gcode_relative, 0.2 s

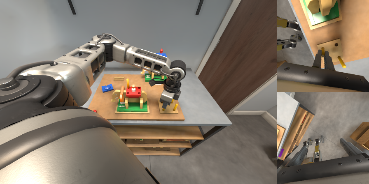R 368 -285 1159, 0 0 -100, 0 -100 0, 110. L 410 161 928, 0 0 -100, 97 24 0, 11. Base. Head 44 45. Camera 99 57 1321, 51 49 -71, 69 -72 0

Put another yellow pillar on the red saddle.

T2 G91 G1 X-0.5 Y2.1 Z25.0 A0.0 B0.0 C1.0 S0.0
